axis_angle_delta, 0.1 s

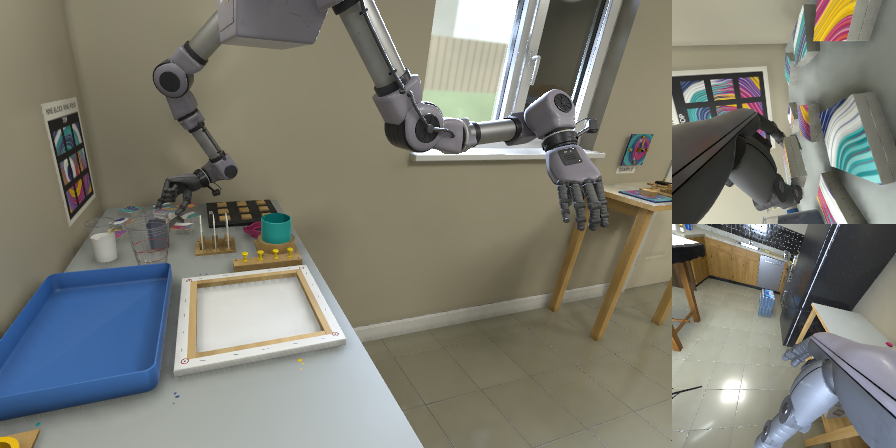R 557 -412 251, 28 -10 -95, -47 -88 -5, 96, tips 15 -12 123, 26 105 124, 5 106 125, -16 106 122, -40 102 103. L -246 346 59, -44 -71 -56, 88 -46 -10, 32, tips 14 -14 124, 23 -79 126, 5 -44 64, -12 -41 57, -27 -39 52. Base. Camera -204 -852 474, 39 84 -37, 92 -39 6

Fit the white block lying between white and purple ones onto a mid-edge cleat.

left position: 1.6 0.9 0.3; rotation: -0.01 -0.10 -1.00 10.1; gripper: 1.7; thumb: 0.3 -1.5 -0.2; index: -0.1 1.5 -0.2; middle: 0.0 -0.1 -0.1; ring: 0.0 -0.1 -0.1; little: 0.0 0.0 -0.1
base: 0.0 0.0 0.0
